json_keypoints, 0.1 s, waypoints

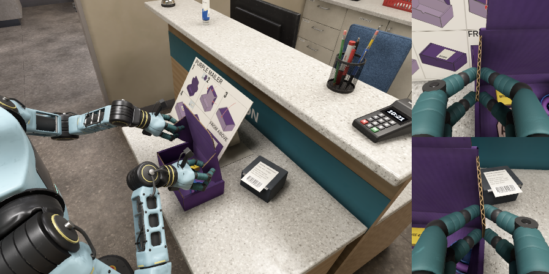R 499 -142 133, 87 -11 -48, -12 -99 1, 0, tips 19 -6 130, 19 8 130, -19 10 131, -19 -4 131. L 541 75 149, 78 -19 -59, -24 -97 -1, 0, tips 18 5 131, 19 -9 131, -19 -10 131, -19 4 131. Base. Camera 153 -554 746, 48 59 -65, 77 -64 0
{"right": {"points": [394.7, -129.0, 190.6, 500.6, -132.0, 133.4, 498.2, -151.9, 133.5], "thumb": [18.6, -6.4, 130.0], "index": [18.6, 8.0, 130.4], "middle": [-18.6, 9.9, 130.9], "ring": [-18.6, -4.2, 130.6]}, "left": {"points": [447.1, 97.1, 220.1, 538.6, 65.1, 148.7, 543.4, 84.5, 148.9], "thumb": [18.4, 5.4, 131.3], "index": [18.6, -8.8, 130.8], "middle": [-18.6, -9.9, 131.1], "ring": [-18.6, 4.4, 130.6]}, "base": [0.0, 0.0, 0.000]}

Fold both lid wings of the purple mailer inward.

{"right": {"points": [380.2, -96.2, 157.1, 493.7, -110.2, 119.6, 489.5, -129.8, 119.3], "thumb": [18.6, 0.7, 126.9], "index": [18.6, -3.4, 124.8], "middle": [-18.6, -4.5, 124.3], "ring": [-18.6, 6.3, 125.5]}, "left": {"points": [423.5, 103.0, 189.7, 528.5, 76.7, 137.0, 531.4, 96.4, 136.7], "thumb": [18.6, -4.0, 127.0], "index": [18.6, 3.9, 125.5], "middle": [-18.6, 4.0, 125.1], "ring": [-18.6, -4.9, 126.2]}, "base": [0.0, -0.1, -0.001]}
